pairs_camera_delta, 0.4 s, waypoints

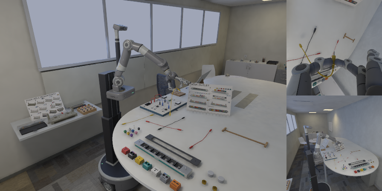R 323 -58 1565, 50 85 -18, 71 -52 -47, 4, tips 0 -16 159, 30 107 171, 0 11 161, -30 94 177. Base. Camera 798, -2 -94 -35

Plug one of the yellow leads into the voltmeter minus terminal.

position x=+35 y=-16 z=+25 rotation rx=-10.1 ry=-20.7 rz=+4.2 grip=-4 thumb thumb_x=+0 thumb_y=+16 thumb_z=-11 index index_x=+0 index_y=+0 index_z=+0 middle middle_x=+0 middle_y=-25 middle_z=-18 ring ring_x=+0 ring_y=+0 ring_z=+1 | base forward=+0 left=+0 turn_left=+0.0
